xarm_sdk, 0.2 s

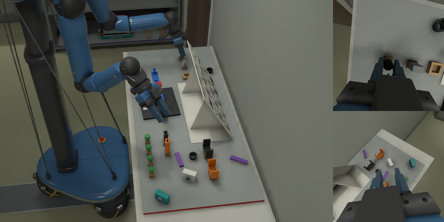R 393 -502 299, 50 -47 -73, -68 -73 0, 33. L 589 217 63, 29 -1 -96, -1 -100 1, 27. Base. Camera 257 -1551 1348, 10 71 -70, 99 -13 0
right.set_servo_cartesian([392.8, -502.3, 299.1, 179.9, -42.9, -43.0])
right.set_gripper_position(300)
left.set_servo_cartesian([589.4, 216.8, 62.6, 179.6, -16.8, -0.3])
left.set_gripper_position(247)
base.move(0.0, 0.0, 0.0)

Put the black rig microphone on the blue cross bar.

right.set_servo_cartesian([392.7, -502.3, 299.1, 179.9, -42.9, -43.1])
left.set_servo_cartesian([589.4, 216.7, 62.8, 179.6, -16.8, -0.3])
left.set_gripper_position(109)
